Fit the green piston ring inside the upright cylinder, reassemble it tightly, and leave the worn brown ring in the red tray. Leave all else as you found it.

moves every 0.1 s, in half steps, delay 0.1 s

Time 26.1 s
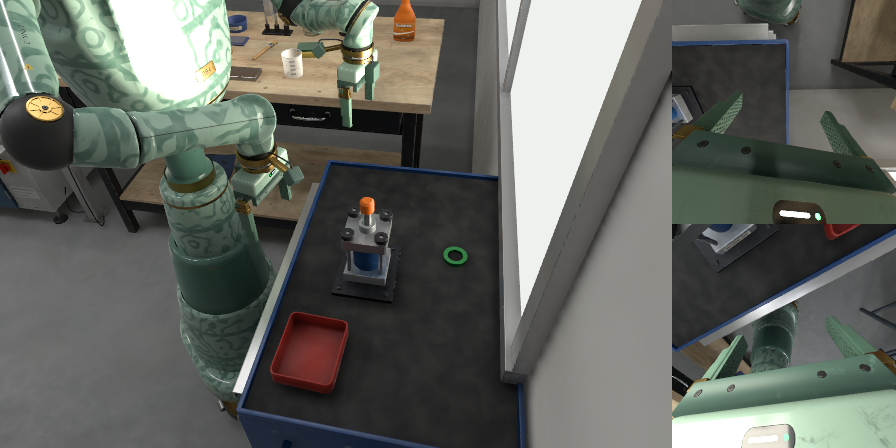C545 R461665413500600500455500411110e407586372 L506659492501600500544500590110e469621553

hold
Le517488513
Le542466530
L500498502e558448539
L500498502e558442535
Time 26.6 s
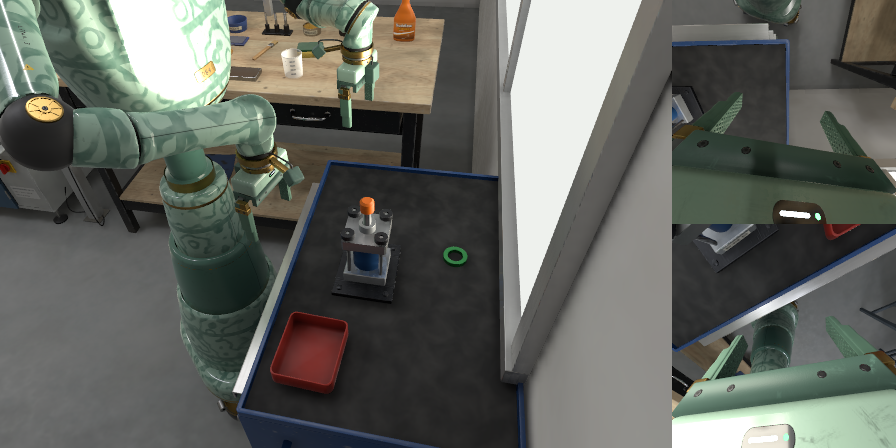C545 R461665412500600500455500411110e407586372 L506659492501600500545500590110e476615558

Le557438529
Le555438523
R498498500 Le551436517
Le548436511
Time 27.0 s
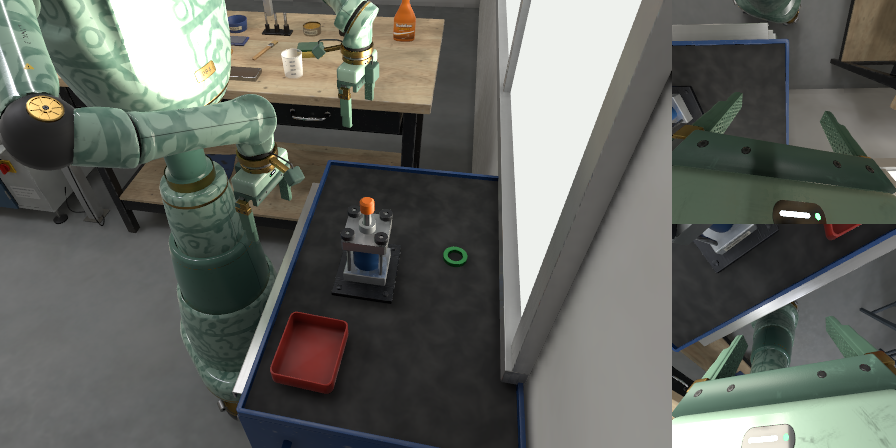C545 R461665413500600500455500411110e407586372 L506659492501600500545500589110e487603563

Le542436504
Le538436500
Le536436496
Le534436492
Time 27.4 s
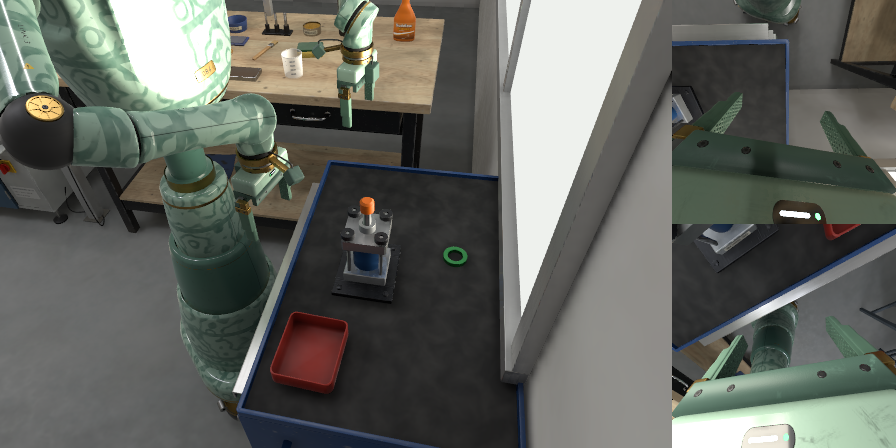C545 R461665413500600500455500411110e407586372 L506659492501600500545500590110e496589563

Le531436488
Le527436481
Le525436477
L500500502e519446479
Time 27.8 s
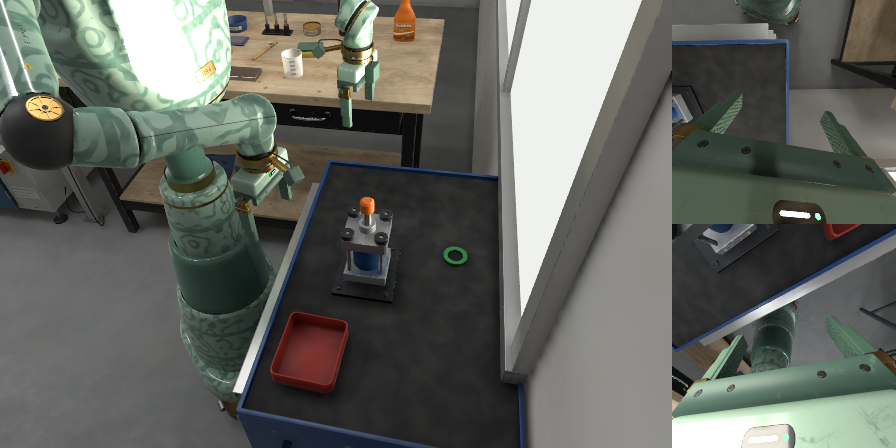C545 R461665413500600500455500411110e407586372 L506659492501600500545500589110e502576559

Le511468487
L500498502
hold
hold
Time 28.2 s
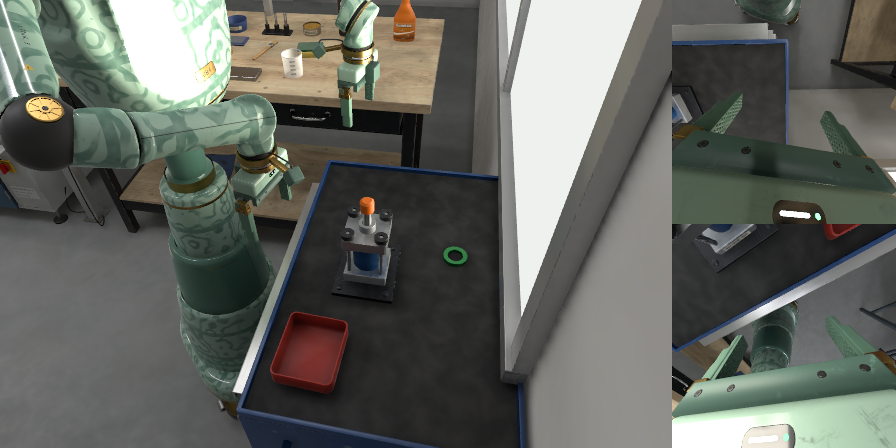C545 R461665413500600500455500411110e407586372 L506659492500600500545500589110e503572557

hold
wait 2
Re500504498 L498498500e500502500
Le502504502
Re500508496 L500498500e502508504
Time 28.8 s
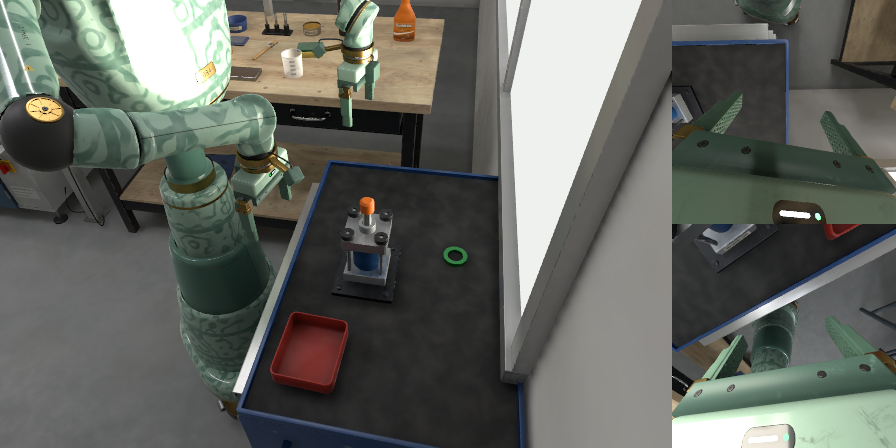C545 R461665413500600500455500411110e406587372 L506659492500600500545500589110e503572558

Re500508494 Le502508504
Re500510494 Le502508504
R498498500e500512494 Le502510506
Re500514492 Le502512506
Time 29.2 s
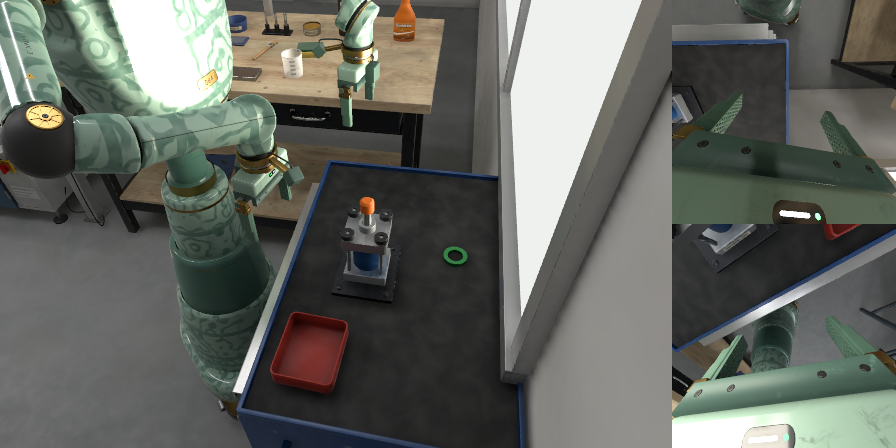C545 R461665413500600500455500411110e406589371 L506659492501600500545500589110e504574558

R500498500e500516492 Le504514506
Re500516492 Le502514506
Re500516492 Le502514506
Re500518492 Le502516506
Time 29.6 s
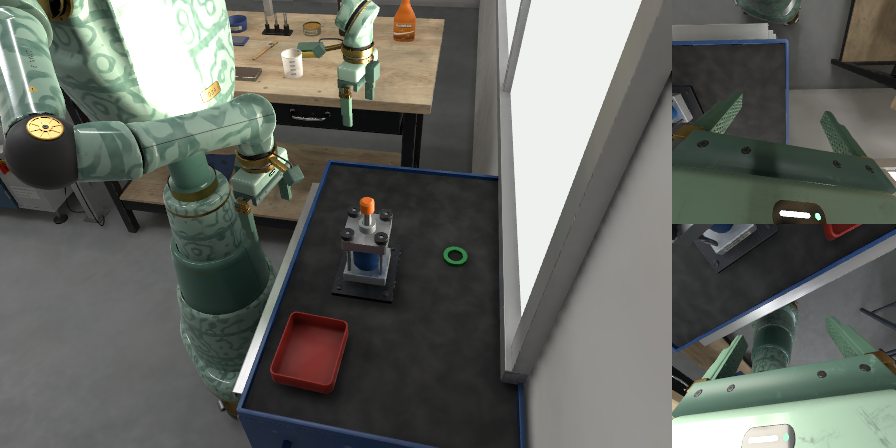C545 R461665413500600500455500411110e406592369 L506659492501600500545500589110e504577560

Re500520492 Le502516506
Re502518492 Le502516506
Re502518492 L500498500e502518506
Re502520492 Le502518506
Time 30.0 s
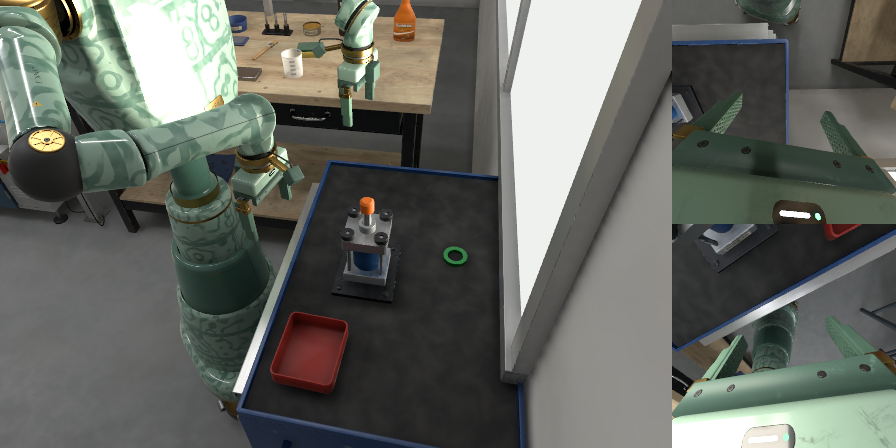C545 R461665413500600500455500411110e407596367 L506659492501600500545500589110e505581561

Re502522492 Le502518504
Re502522492 Le502520506
Re502522492 Le502520506
Re502524494 Le502520504
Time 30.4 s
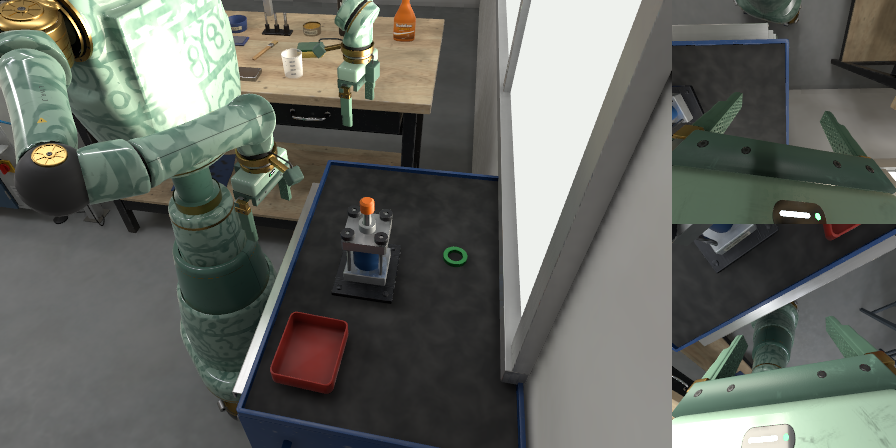C545 R461665413501600500455500411110e407600366 L506659492501600500545500589110e505585563

Re502522494 Le502518504
Re502520494 Le502518502
R498500500e502520494 Le502518502
Re504520494 Le502518502
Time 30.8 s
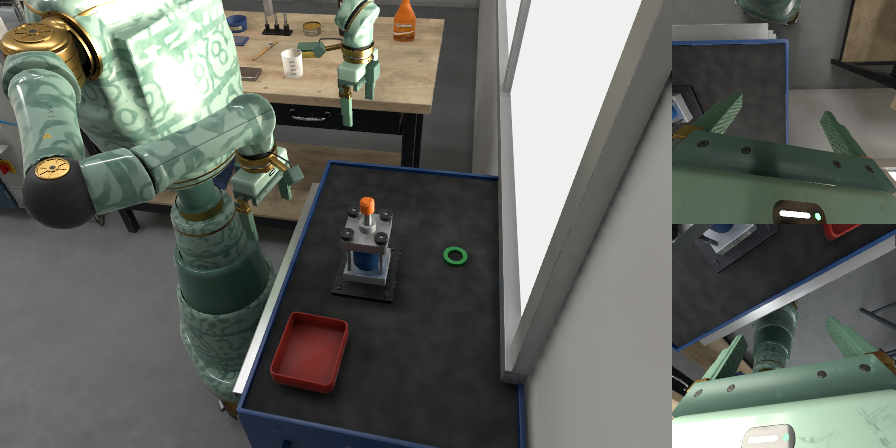C545 R461665413500600500455500411110e407605364 L506659492501600500545500589110e505589563

Re504520494 Le500520502
Re506522494 Le500522502
R500500500e506524494 Le500522502
Re506524496 Le500520502
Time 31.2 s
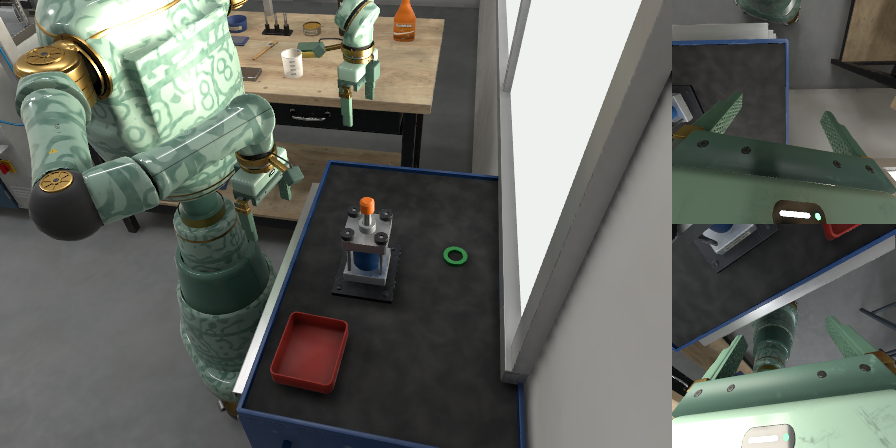C545 R461665413500600500455500411110e408610363 L506659492501600500545500589110e505593564

Re504520496 Le500516500
Re504516498 Le500514500
Re504512498 L500500500e500512500
R500502500e504512498 L500502500e500512500
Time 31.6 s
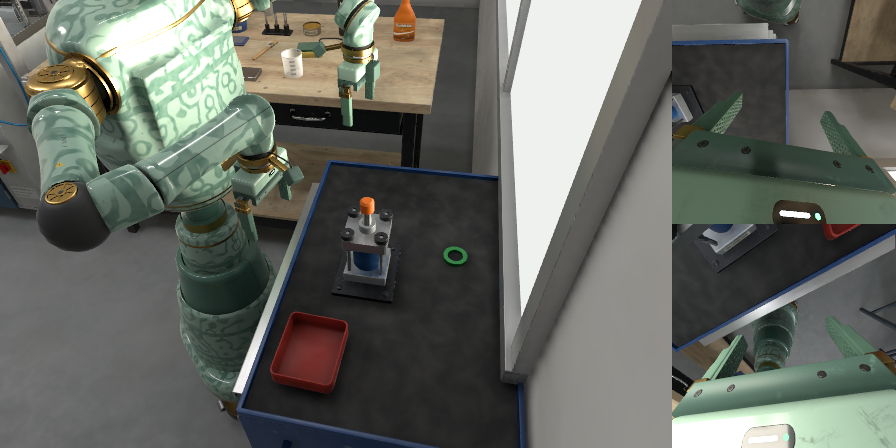C545 R461665413500600500455500411110e409613363 L506659492501600500545500589110e505596565

Re504510498 Le502512500
hold
R498500500e502506500 Le500504500
R498502500e502508500
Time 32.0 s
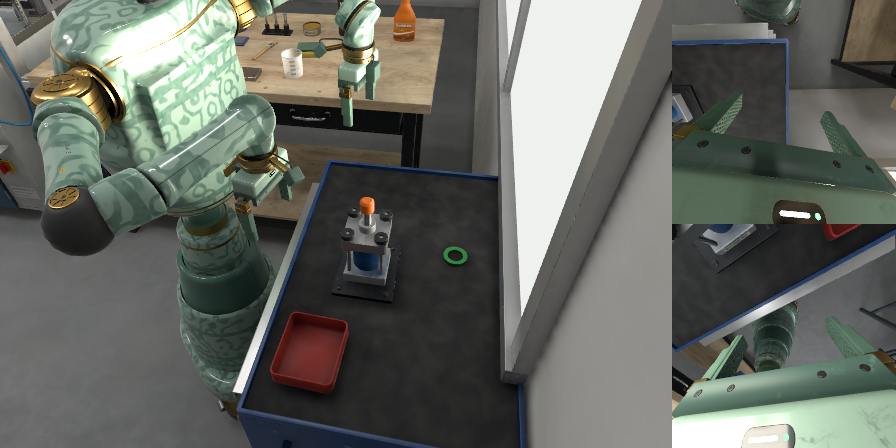C545 R461665413500600500455500411110e409615362 L506659492501600500545500589110e505598565

hold
hold
hold
hold
B501496503
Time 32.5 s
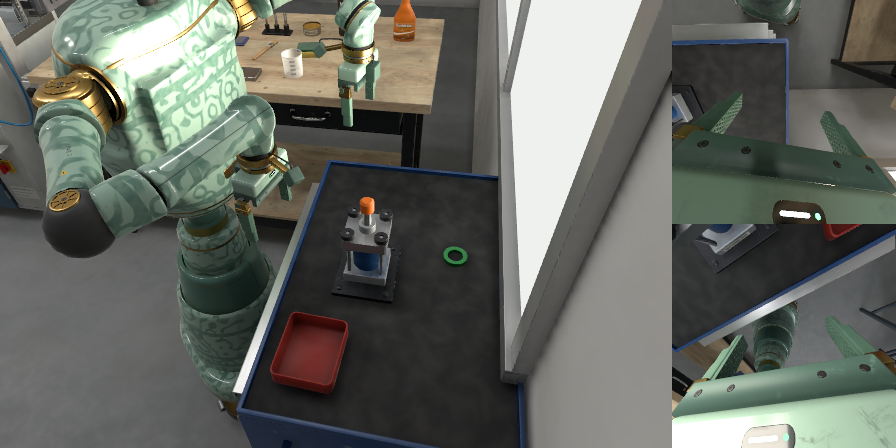C545 R461665413500600500455500411110e409615362 L506659492501600500545500589110e505598565

B505486508
B510473516
R498502492500500500500 L498500492 B514461523
B518452529
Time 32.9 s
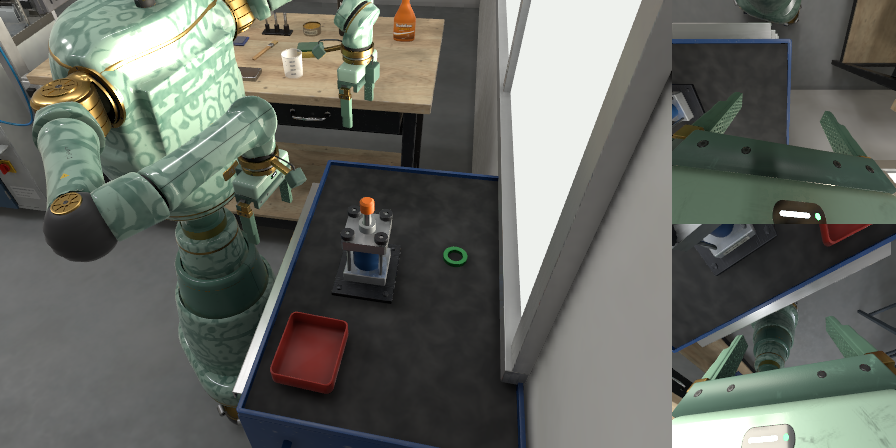C545 R463665408500600500458500409110e414615353 L505659489501600499542500591110e501598559

B521444534
B523440537
R500500500 B523439537
B523442535
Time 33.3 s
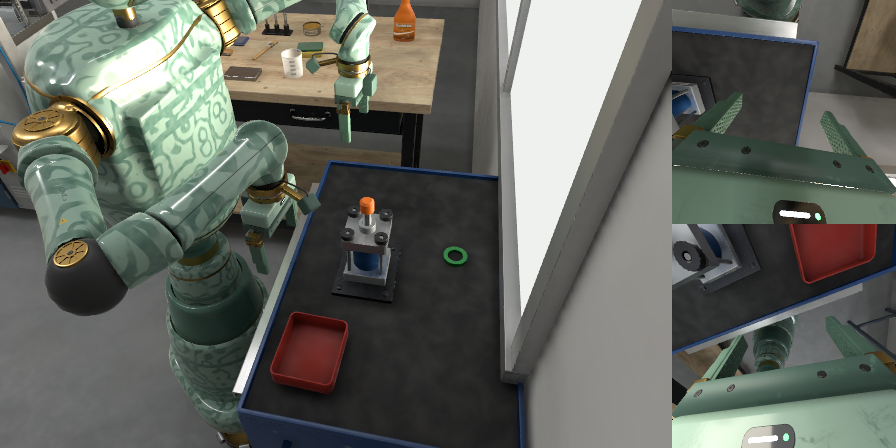C545 R469665389500600499467500406110e426615329 L503659474501600500533500594110e492598543

B521446533
B518453529
B513463523
B509475515
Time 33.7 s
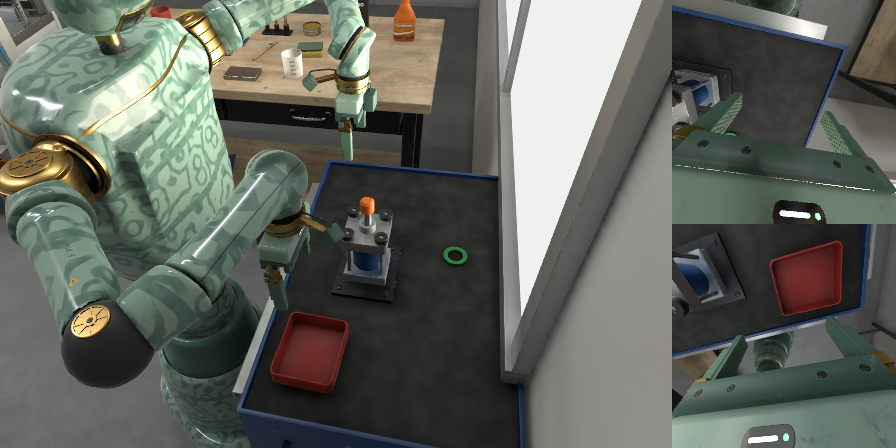C545 R477666373500600500476500403110e438615311 L502659460501600500524500597110e485598530

B504488507
hold
hold
hold
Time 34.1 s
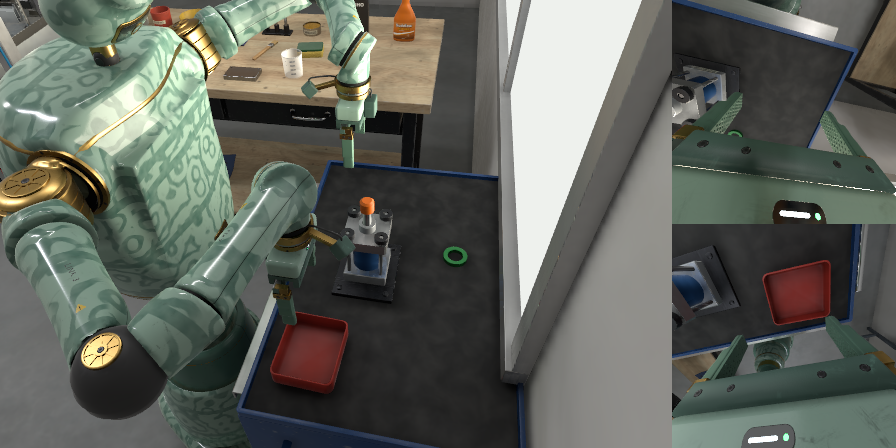C545 R478665370500600500478500403110e440615309 L502659458501600500522500598110e485598528

hold
hold
hold
hold
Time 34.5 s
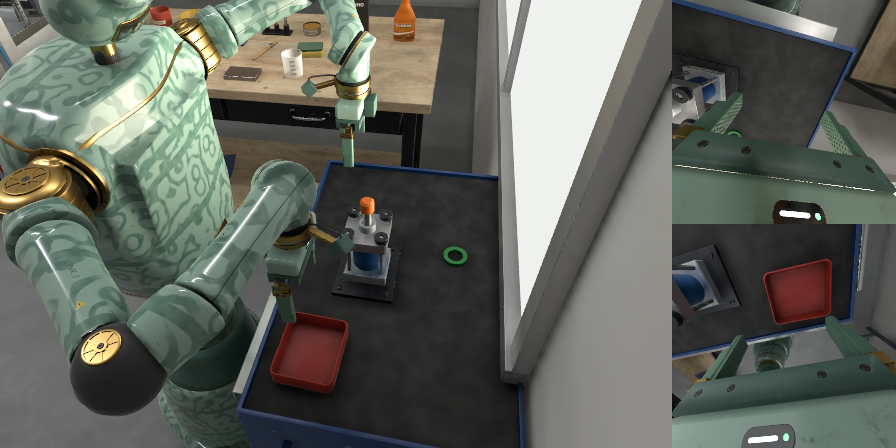C545 R478665370500600500478500403110e440615309 L502659458501600500522500597110e485598528

hold
hold
R507492510500500500460 L501494514
R519484527500500500460 L502490532
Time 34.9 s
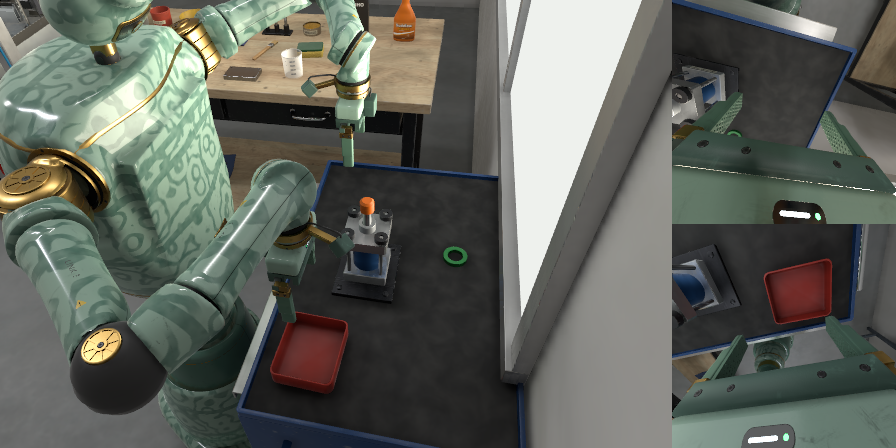C545 R478665370500600500478500403110e441615309 L502659458501600500522500597110e484598529

R535472550500500500460 L503484556
R549462565500500500465 L506478576
R558454577 L507470593
R562450583 L507468600
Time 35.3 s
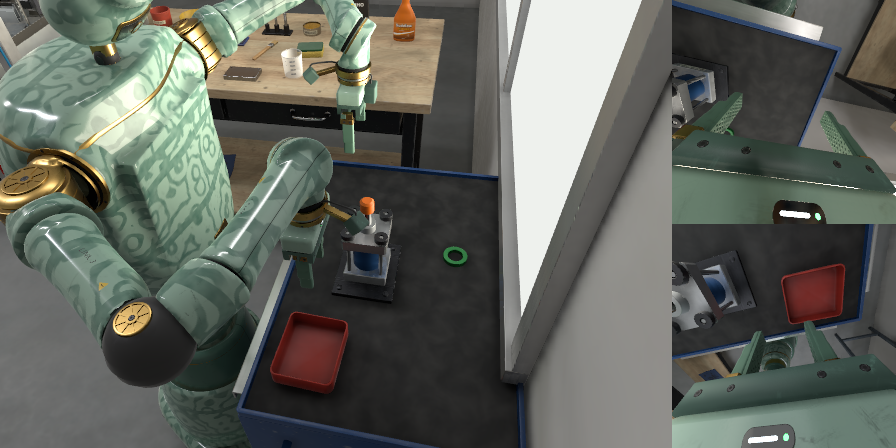C545 R486659381500600500477500403045e452610321 L504655471501600500522500598110e476599541

R564448587 L507470596
R562450585 L508474583
R560452579e541470590 L507482560
R552458569502498498500e532478580 L504488538
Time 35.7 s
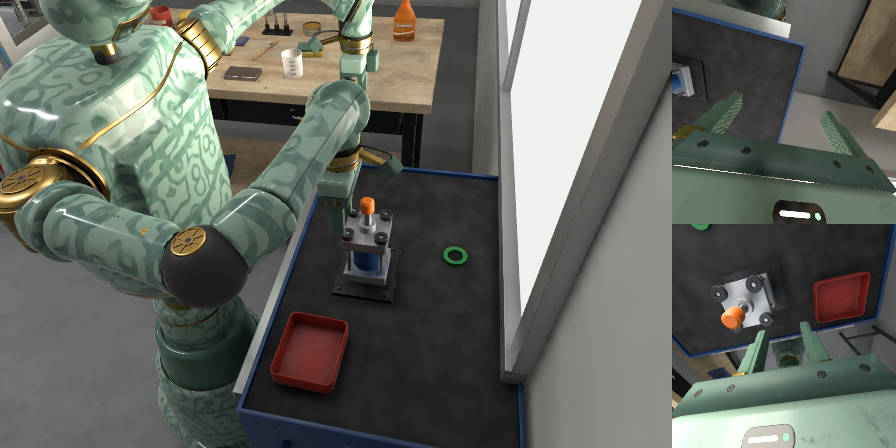C545 R499649398499600499477499403045e463602340 L505649489501600499522501598110e465601551

R539470550 L501494520
R524480531
R513490515
L498498498
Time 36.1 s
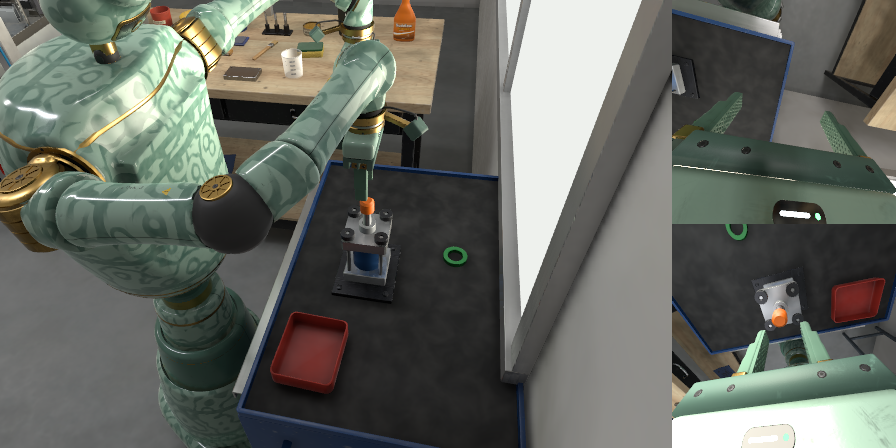C545 R507643408500600500478500402045e466599350 L506649493501600500522500598110e464602552

hold
hold
R500514500
R500532500
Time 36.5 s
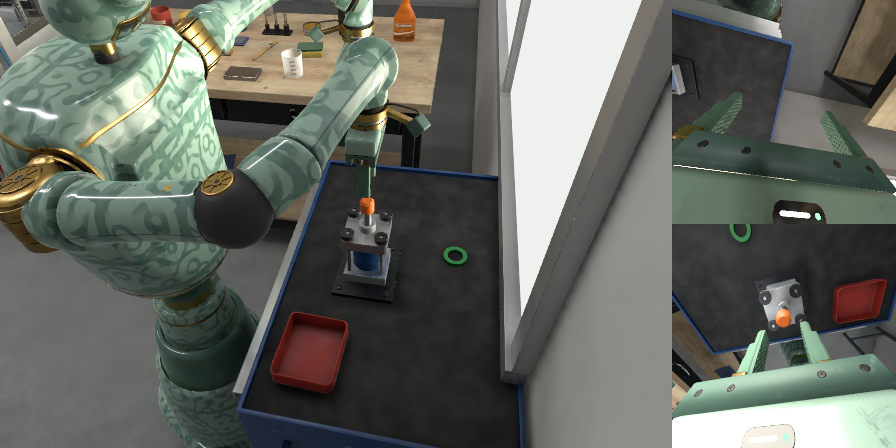C545 R507643408500600500478500402045e466600349 L505648493501600500522500598110e464602552

R500548500
R500554500
R498550500
R498536500
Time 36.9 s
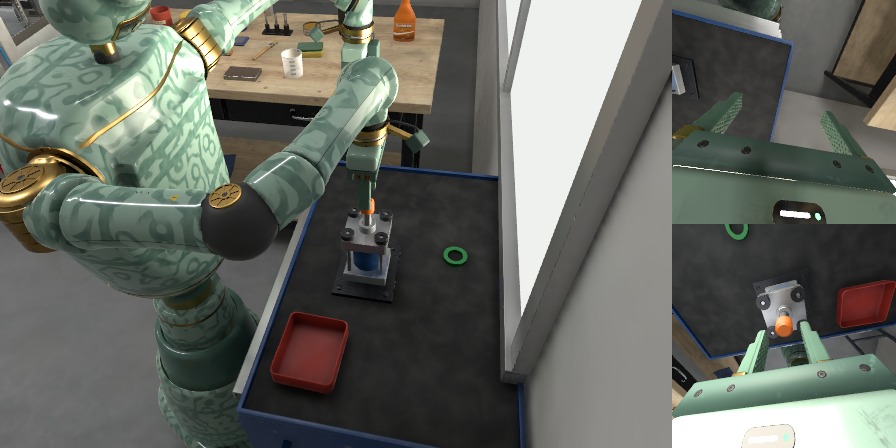C545 R507653408500600500478500402045e467606349 L506648493501600500522500598110e464602552

R498518500
R500506500
hold
R500500500500500500470
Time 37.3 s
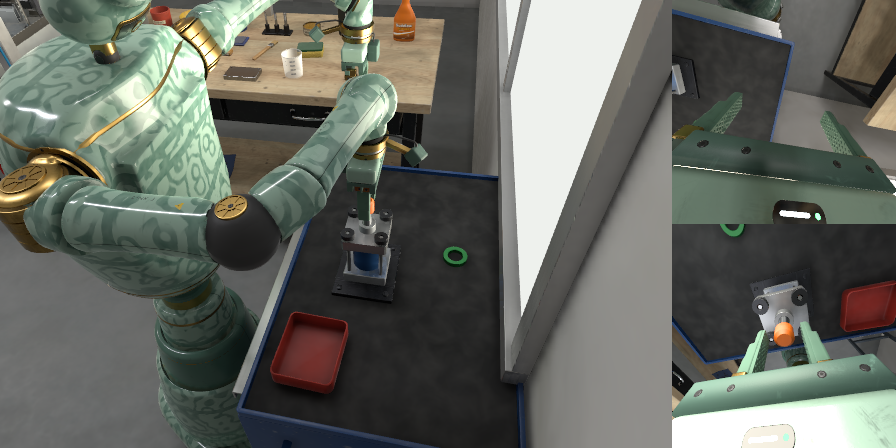C545 R507657408500600500478500402045e467608348 L505648493501600500522500598110e464602552

R498498500
hold
hold
hold
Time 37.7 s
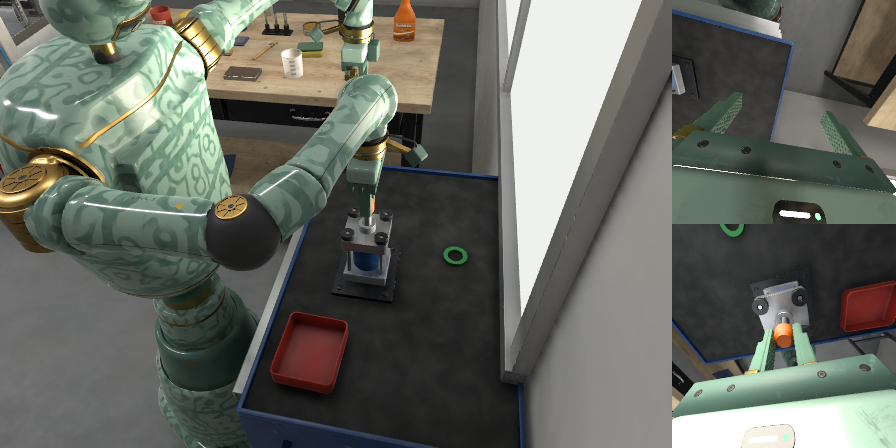C545 R507657408500600500478500402025e467608348 L506649493501600500522500598110e464602552

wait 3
R498496500
hold
hold
R498484500
R498474500
R498468500
R498466500
R498468500
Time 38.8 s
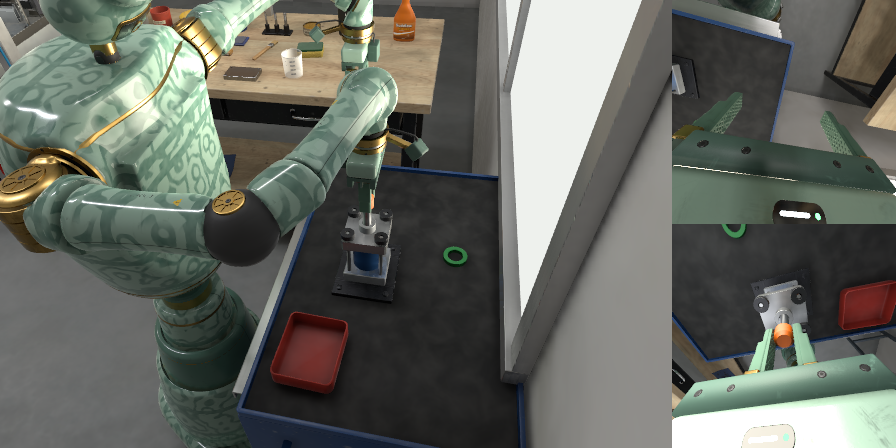C545 R507652408500600500478500402025e467604349 L506648493501600500522500598110e464602552

R498474500
R498474500
R498466500e500486506
R498464500
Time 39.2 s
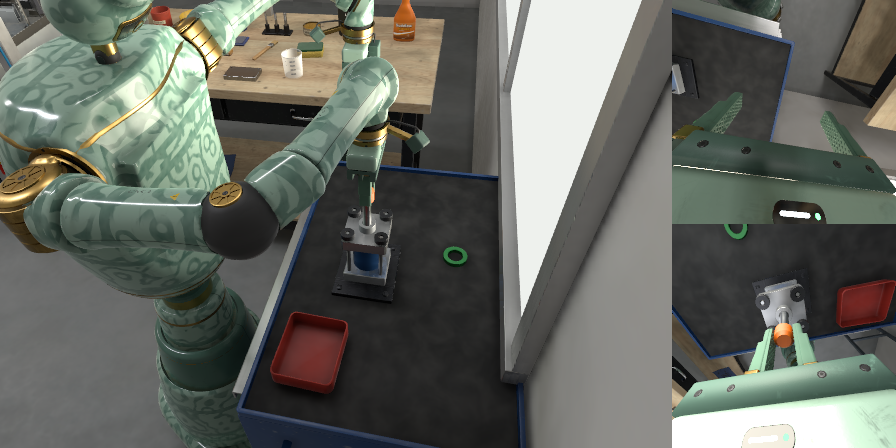C545 R507649408500600500478500402025e466602349 L506649493500600500522500598110e464602552

R496478500
R500494500
hold
hold
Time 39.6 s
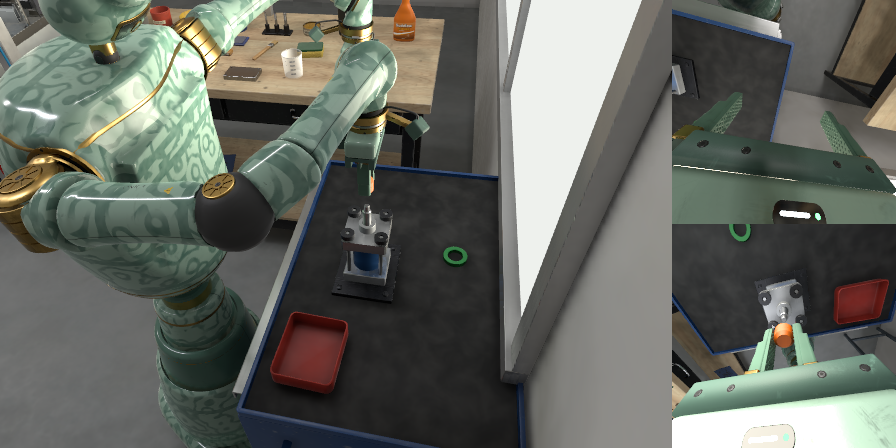C545 R507644408500600500478500402025e466601349 L506649493501600500522500598110e464602552

hold
hold
hold
hold
hold
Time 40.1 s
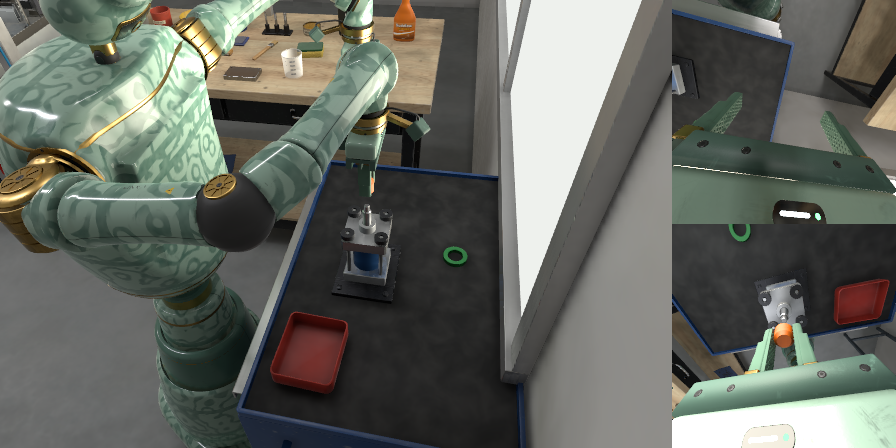C545 R507645408500600500478500402025e466601349 L505648493501600500522500598110e464602552

R498500500
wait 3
R494496498500502500500
R486494493500504500500
R469512488500510500500
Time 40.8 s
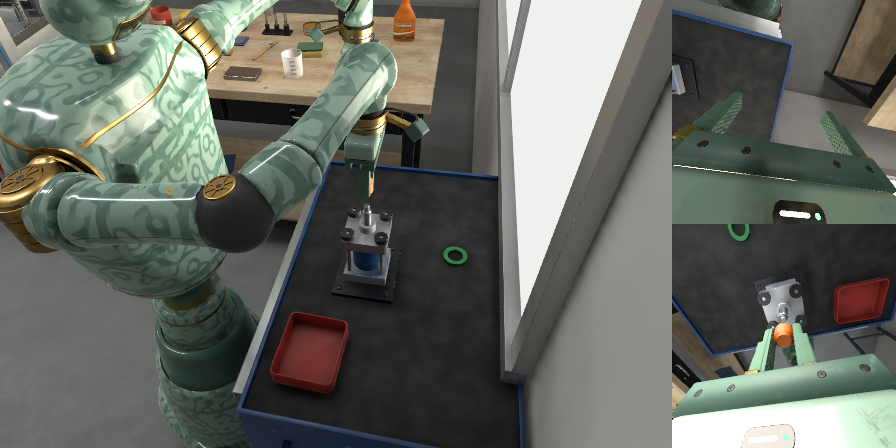C545 R506644408500600500477500403025e466601348 L506649493501600500522500598110e464602552

R451540483500516500500
R433568478500522500500
R423586474500526502500
R421596474500528502500e481580449
